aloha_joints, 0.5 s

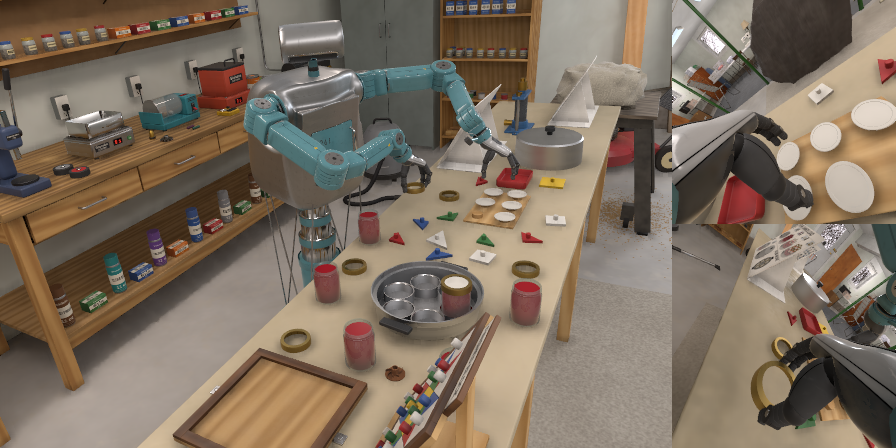R joints 72 1 -88 98 51 -61 24, 352 168 90, 0 0 -100, 27 96 0, 65, tips 15 5 124, 24 86 125, 6 86 125. L joints 102 57 -114 99 49 -64 90, 562 366 109, 0 -1 -100, -85 -52 1, 81, tips 15 1 124, 24 -95 125, 6 -95 126. Torso joints 302. Base. Camera 1411 -1239 818, -65 62 -44, 72 69 -8
[1.774, 0.996, -1.987, 1.735, 0.862, -1.111, 1.572, 0.84, 0.015, 0.001, 0.124, 0.024, -0.095, 0.125, 0.006, -0.095, 0.126, 1.257, 0.016, -1.529, 1.712, 0.889, -1.062, 0.418, 0.68, 0.015, 0.005, 0.124, 0.024, 0.086, 0.125, 0.006, 0.086, 0.125, 0.302, 0.000, 0.000, 0.000]

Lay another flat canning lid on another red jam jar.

[1.646, 0.865, -1.940, 1.352, 0.930, -1.208, 1.790, 0.84, 0.015, 0.001, 0.124, 0.024, -0.095, 0.125, 0.006, -0.095, 0.126, 1.255, 0.016, -1.530, 1.710, 0.888, -1.060, 0.417, 0.53, 0.017, 0.042, 0.118, 0.023, 0.066, 0.123, 0.005, 0.067, 0.121, 0.302, 0.000, 0.000, 0.000]
